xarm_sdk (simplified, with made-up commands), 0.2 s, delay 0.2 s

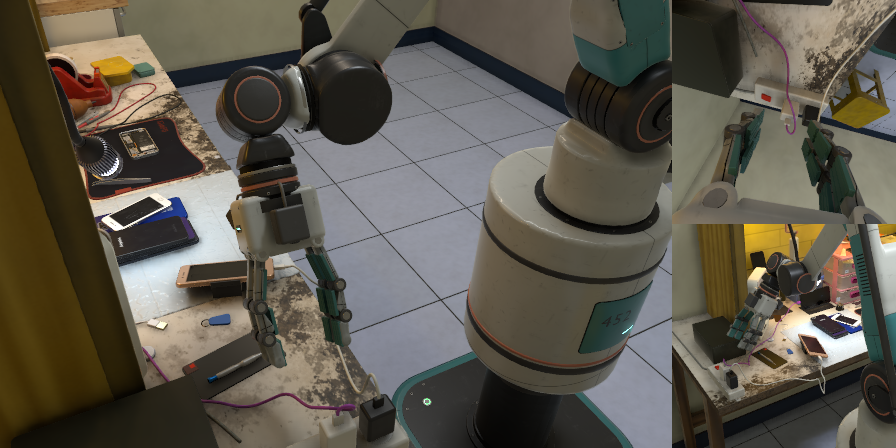R 132 -547 151, 57 -4 -82, 0 100 -5, 62. Camera 542 -708 629, -72 35 -60, 44 90 0
arm.set_servo_cartesian([132.4, -546.6, 150.9, -176.3, 34.9, -177.7])
arm.set_gripper_position(443)

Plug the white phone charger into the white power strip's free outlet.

arm.set_servo_cartesian([128.2, -549.0, 161.1, -176.2, 35.0, -177.7])
